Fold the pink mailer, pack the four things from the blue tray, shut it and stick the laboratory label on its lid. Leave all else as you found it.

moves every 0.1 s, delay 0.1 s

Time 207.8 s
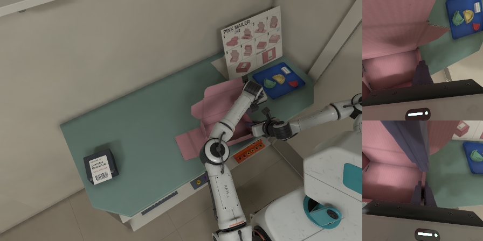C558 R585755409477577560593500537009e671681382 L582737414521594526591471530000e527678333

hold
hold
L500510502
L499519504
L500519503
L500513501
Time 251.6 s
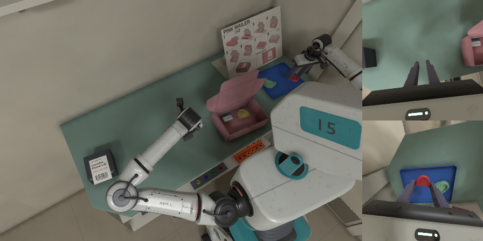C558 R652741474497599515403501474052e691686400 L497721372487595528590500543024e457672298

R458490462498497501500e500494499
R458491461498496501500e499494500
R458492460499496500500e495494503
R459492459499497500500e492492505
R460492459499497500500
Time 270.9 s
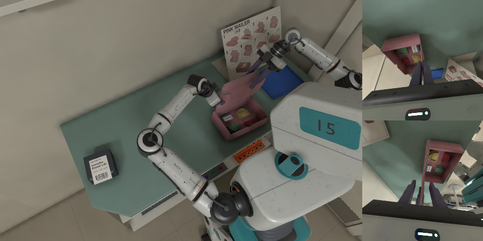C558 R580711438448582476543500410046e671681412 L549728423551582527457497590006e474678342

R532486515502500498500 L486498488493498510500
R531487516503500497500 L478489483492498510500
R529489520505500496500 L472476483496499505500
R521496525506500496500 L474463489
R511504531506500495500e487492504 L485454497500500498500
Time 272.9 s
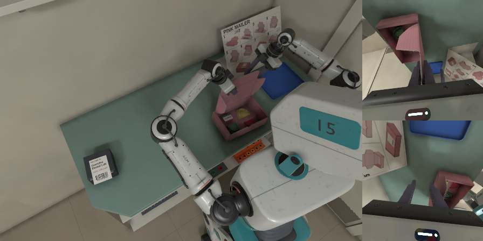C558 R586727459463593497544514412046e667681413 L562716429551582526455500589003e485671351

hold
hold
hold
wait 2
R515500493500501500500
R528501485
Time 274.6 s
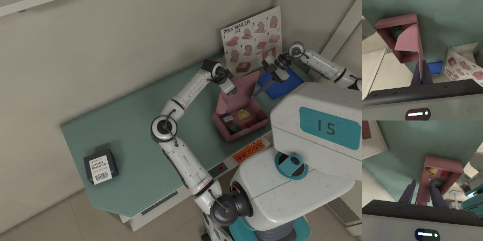C558 R586728439447582479544506410046e680687408 L562716429551582525455500590003e485671351

R500500500
R500500501500501500473
hold
R500500500
hold
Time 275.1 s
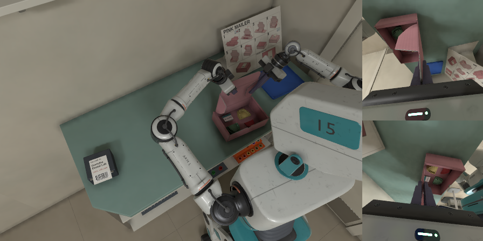C558 R584729439448582477544503410007e678687409 L562716429551582525457499590003e485671351

L499499501499498499540
L499499501499498499540
L499499501499498499540
L499499501500498499540
L500500500500499499535
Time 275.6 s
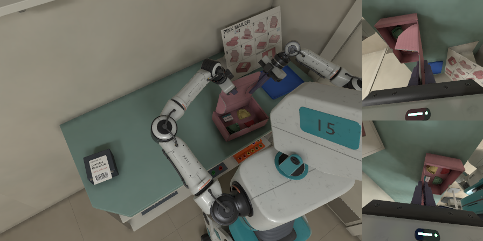C558 R584729439447582477544503410007e678687409 L562716429551582526456500590022e485671351

hold
L503497501499499501500
L518479507498500504500
L536462513497501507500
L547463516496500508500
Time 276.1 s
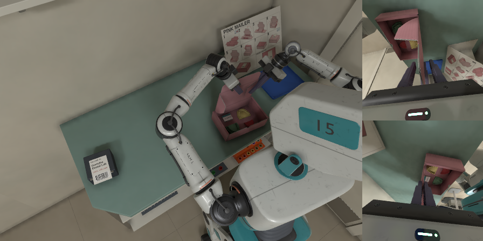C558 R584729439447582478544504410007e679687409 L567709431549584524456500590046e490668353

L550472515496500507500
L540483500498500505500
L525492481
L512497477
R499500501500500500500 L508501482
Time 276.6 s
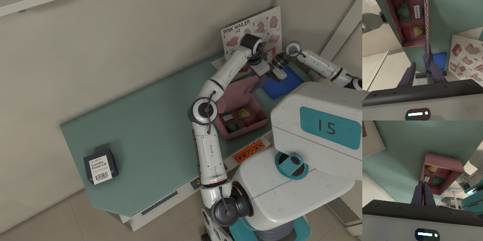C558 R585728438447582478544504410007e679687409 L588698430540589520456500590047e517658360

L509507484
L510512482
L509517483
L507522486e492503499
L504526491e493505501
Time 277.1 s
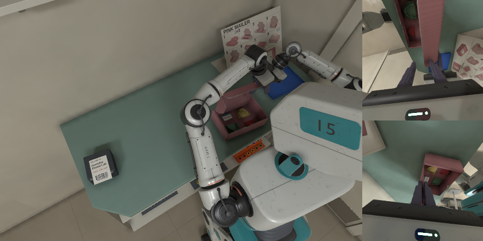C558 R585729438447582478545505411007e679688409 L591703423540589522455498589047e511657358

L502526496
L501520499
L500511499
L501498498
L500486498
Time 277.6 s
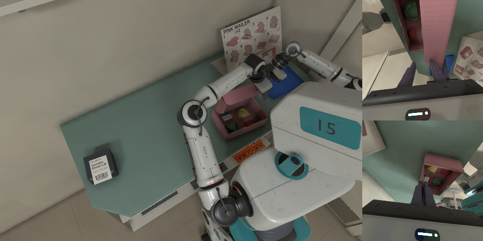C558 R585729439447582478545505411007e679687409 L592711422541589521456499590046e508659358

L500485499
hold
hold
L500501500
hold
R500499500
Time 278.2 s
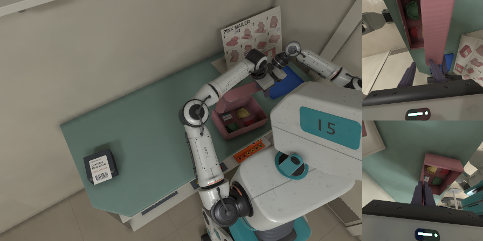C558 R584729439447582477544504410007e679687409 L592706421541589520456500590046e509657358

R500498500
hold
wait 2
R500499500500500500539
hold
hold
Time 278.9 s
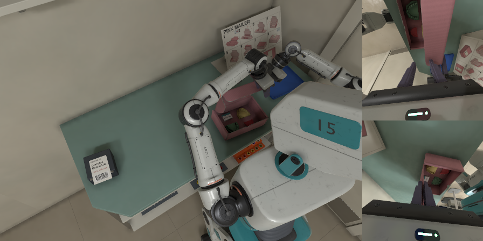C558 R585729439447582478544504410007e679687409 L592706421541589520456500590046e509657358

hold
hold
hold
R501501501500501499500 L499498502500501500500
R506500503500502495500 L495489507500503500500
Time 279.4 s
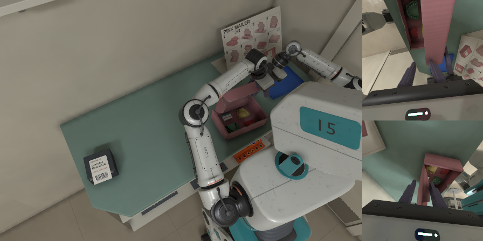C558 R585728439447582478544504410046e679687409 L592706421541589520456500590046e509657358

R511499504501503492500 L488481510501504501500
R512498505502503491500 L475479507505502503500
R516499504503502490540 L468478504510500506510
R528502503504501488540 L469479505517499511500
R536507497505501488540 L479481510522498514500
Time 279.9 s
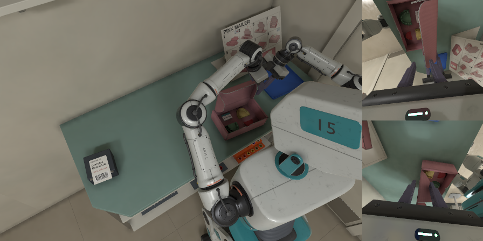C558 R591728441458589482540500409046e678684409 L582697425537589526460491591046e506654355

R528514480503501493540 L494483519523498515500
R515520467501500498540 L504488526523498515500
R505529468500499500530 L506498529523498516500e524482493
R500529476 L503503525521499513500e522485494
R499517488 L501503514512500507500
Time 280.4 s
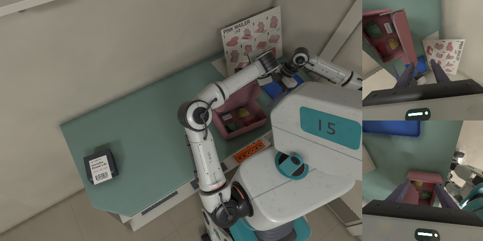C558 R602737430468594487540501408086e689686403 L578690436511576564467443575056e511642347

R500505497
hold
hold
hold
hold
R500506501e500499500 L504509490500499500500
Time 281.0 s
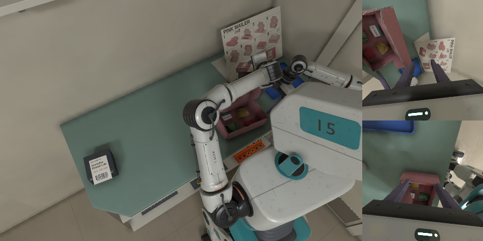C558 R602741427468594487540500408090e690688402 L579690439507570571470433568056e514640347

R500512501 L508517481
R500514501 L510519478
R500514501 L510519478499499500500
R501511501500499499500 L510520478
R501511501 L510521479498500500500
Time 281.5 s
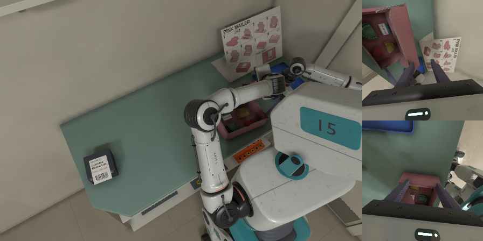C558 R602745427468594486540500408091e690688402 L583698430506570572469433568056e515638345

L510520480497500499500
L510522480497500499500
L511530478
L511538478
L508540484e515505506
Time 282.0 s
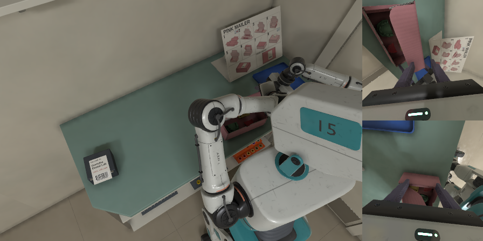C558 R602745427467593485541500409091e690688402 L588710417506571570469435569056e518637345

L504537492499500500500e513507508
L501532499497500499500e507510511
L499528504496500499500
L498523506495500498500
L497517506494500498500
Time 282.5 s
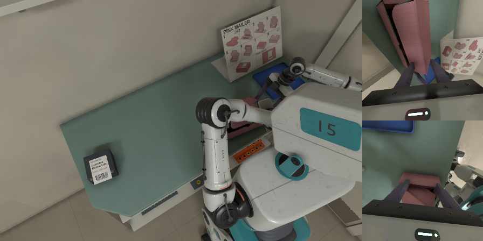C558 R602745427467593485541500409090e690689402 L591729412508574567468438572056e523641350

R501511501 L497514505494499498500
L498512504495499498500
L499509503497500499500
L500508501498500500500
L504506492
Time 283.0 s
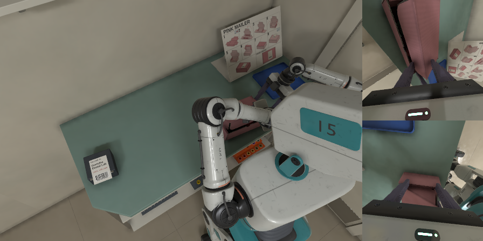C558 R602745427467593485541500409090e690689402 L591736412511579560465446577057e521646353

L507504484499500500500
L508509484
L507518487e510503503
L504522493e510506505
L502522496e508509507
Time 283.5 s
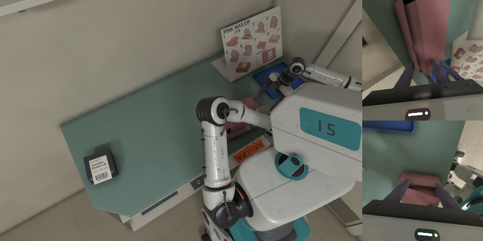C558 R602745427467593485541500409090e690689402 L593741406510579560465446577056e525646354

L501518499e505508507
R501511501 L501512500
L500506501
R501508501 L500501501
R501495501 L500486501
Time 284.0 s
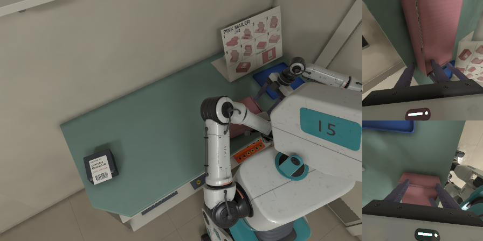C558 R602745427467593485541500409090e690689402 L594748405510579560465446577056e528650357

R501481501 L500471501
R499480500 L500476501
hold
L500500501
hold
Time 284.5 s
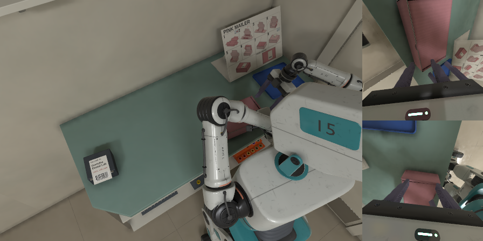C558 R602739427469594486541500409090e689687402 L594740405511580559465447577056e525646354

R500500499
hold
hold
R500501499
hold
hold
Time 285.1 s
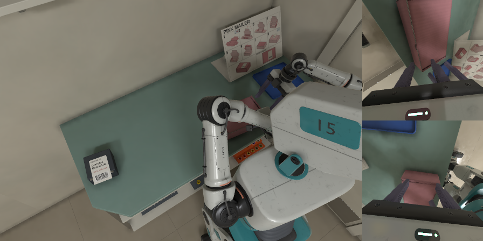C558 R602739427469594486541500409090e689687402 L594740405511580559465447577056e525646354

hold
R500478500e498489500 L500478500
R500460500 L500460500
R499470500 L499471499e493487488
R500491500 L500492500
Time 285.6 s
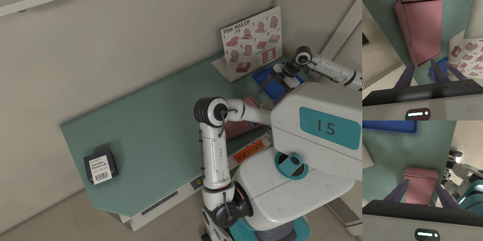C558 R602729427469594487541501409090e688683402 L594729405511580559465447577056e522642351

hold
R500501500
hold
L500500500
R500501501
hold
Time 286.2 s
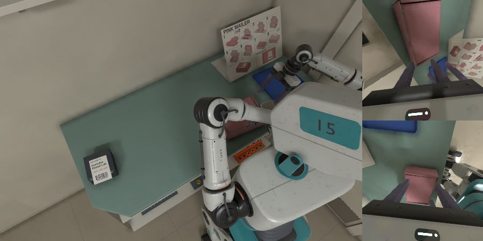C558 R602728427469594486541500409090e688682403 L594729405511580559465447577056e522641349

hold
hold
B496500504
B485500517
B471499534
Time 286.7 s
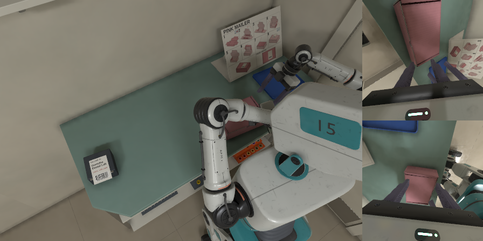C558 R601729427469594486542500409090e688682402 L594729404510580559464447577056e522641349

R499499498 L499499498 B458498549
B449497558
B446497562
B449497561
R500500500 L500500500 B456498553
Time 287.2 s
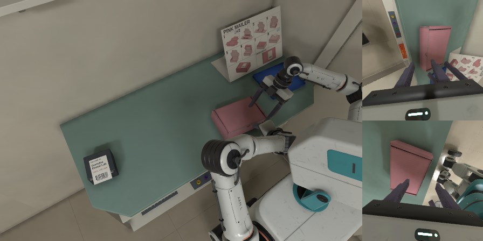C558 R588728403473594480560500420090e679682398 L585729379498580560449447568056e526641314

B466499540
B480499523
R500501502
R501501503 L501501502
hold
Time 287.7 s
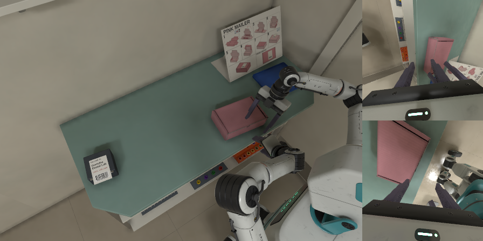C558 R584728391475594477568500426090e673682395 L584729367491580560443447562056e533641291

hold
hold
hold
R501501507501501499460 L475500493503491493474
R502501513501503497460 L450500485505483487500
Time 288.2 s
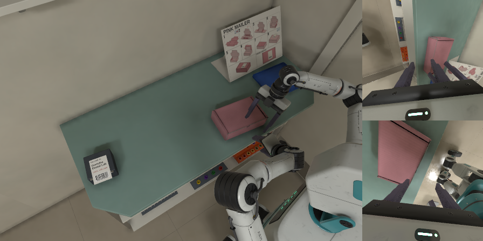C558 R585728392475594477567500426090e673682395 L583729367491580560441447561056e532641292

R501501515501503496460 L442501482506480484500
R502501516502503497500 L443502483506480484500e453510462
R503501516502503497460 L444501483506480484500e455513456
R503501515502503497460 L443500483506481484500e456519452
R502501515502503497460 L442501483505481484500e460524448
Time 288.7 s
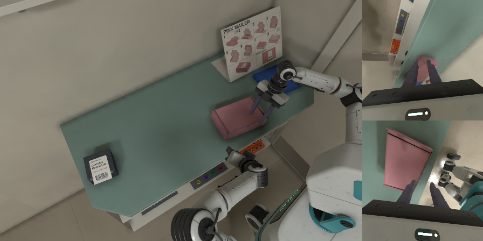C558 R586729400479596481563498422050e671682395 L551729357492574566410466527030e507645272

R502501515502503496460 L443501483505481483500e466527445
R503501515502503496460 L444501483506481483500e472530442
R502501516502503497475 L443501483506481483500e479532441
R503502516502503497500 L443501483506482483500e488532442
R503501515503503497500 L443500483506483482500e495531444
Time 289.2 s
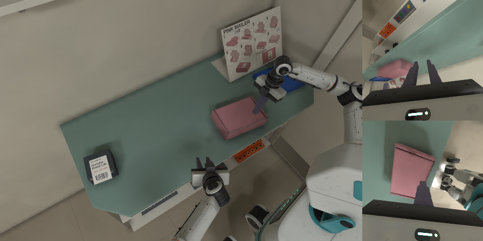C558 R587730409485598485558497419000e668680396 L519730348492569572401498490030e489662240

R502501515503503497500 L443500483506483482500e500530450
R502501515502503497500 L443500483506482482500e502534457
R502502516502503497500 L443501483506483481500
R502502516502504497500 L442501483506484481500
R503501515502504497500 L443500483506484481500
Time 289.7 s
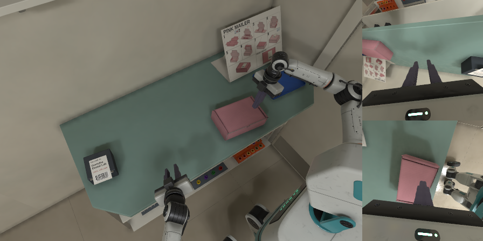C558 R588730418490599490553497415000e664679397 L487730338492563577415536461030e489680213

R503501515503503497500 L443500483506484481500
R502501515503503498500 L443501483506484481500
R502501515502503498500 L443501483506484480500
R503502516502503497500 L443500483506485479500
R503502516502503497500 L443500484506486479500
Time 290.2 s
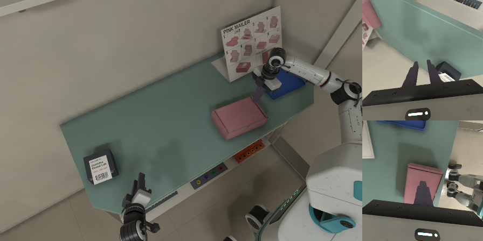C558 R590731426494600494547498412000e660679397 L455730328491557581451568447030e492687205

R502501515503503497500 L444501484506486480500e495498511
R502501515503503497500 L444501483506486479500
R502501515503503498500 L443499483506486479500
R502501515502503498500 L447500485505487480500
R501501509501502498500 L467499491503492488500
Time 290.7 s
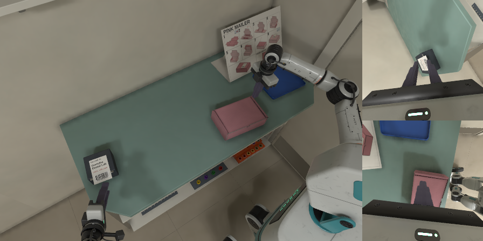C558 R591732435499600499542500409000e656678398 L424730319492551586497586449030e488688213

L489500497501496497500
hold
hold
hold
L499500500500500500500
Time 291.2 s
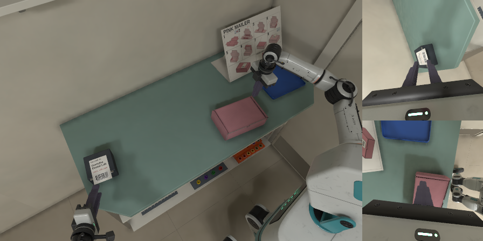C558 R591732436500600500541500409000e654678398 L418730318491550586505587450030e486688217

hold
R500499501 L500500500
hold
hold
hold
L500512506510500501500
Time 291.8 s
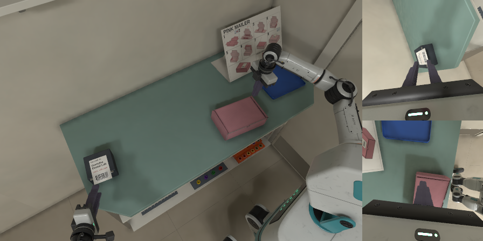C558 R591731436500600500541500409000e654678398 L418730318491550586505587450030e486688218

L499524513520501502500
L497529513524500502500
L498526513523499502500
L498516514514499502500
L497506517
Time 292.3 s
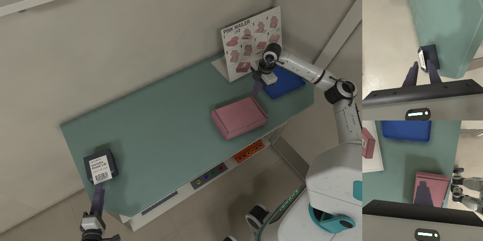C558 R591731436500600500541500409000e654678398 L418741323491520598503598481030e485703222

L498501519
L499501518500500500470
L499501511
hold
hold
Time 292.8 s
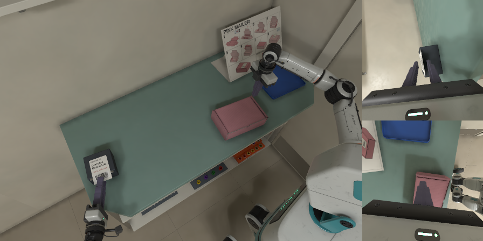C558 R591732436500600500541500409000e654678398 L417743332490515598502599485030e484708230

hold
hold
L500502499
L500495499
L500485499
